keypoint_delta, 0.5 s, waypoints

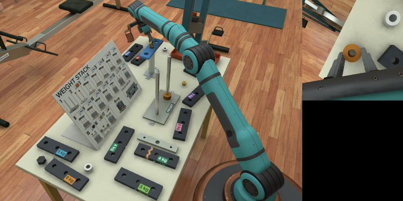R -6 877 1437, 36 93 10, 26 0 -97, 38. Base. Camera 914, 0 71 71, 100 0 0

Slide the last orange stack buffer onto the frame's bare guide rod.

R494349357490502499498501511 B500500500
